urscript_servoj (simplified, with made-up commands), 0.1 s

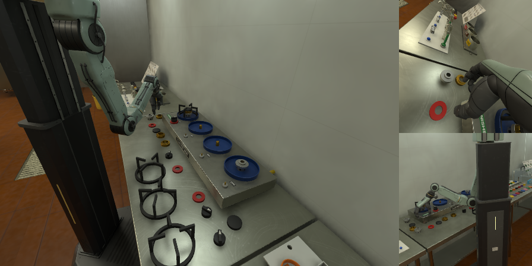R joints -84 11 111 9 -87 -13, 88 540 111, 1 -1 -100, -16 99 -1, 72, tips 19 11 148, 31 102 150, 8 102 150, -13 48 79. Torso joints 720. Base. Camera 579 -609 603, -12 87 -48, 99 16 4
servoj([-1.4643, 0.1963, 1.9342, 0.1541, -1.5119, -0.2331])
rq_move(96)
set_thumb([0.019, 0.011, 0.148])
set_index([0.031, 0.102, 0.150])
set_middle([0.008, 0.102, 0.150])
set_ring([-0.013, 0.048, 0.079])
set_torso([0.720])
set_base([0.000, 0.000, 0.0000])

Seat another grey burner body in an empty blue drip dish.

servoj([-1.5308, 0.2509, 1.8145, 0.1702, -1.4409, -0.2504])
rq_move(95)
set_thumb([0.020, 0.011, 0.148])
